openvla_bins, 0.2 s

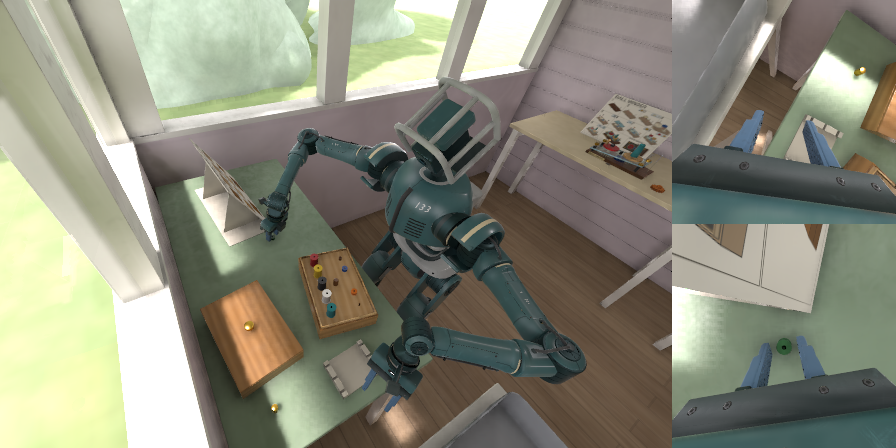R -263 46 1249, -25 61 76, 53 -57 63, 36. L 100 410 724, -33 84 43, -74 -52 43, 56. Base. Camera 949, 8 -71 -70

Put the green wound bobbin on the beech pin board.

128 131 131 128 129 129 83 128 128 128 128 128 128 129 128 128 128
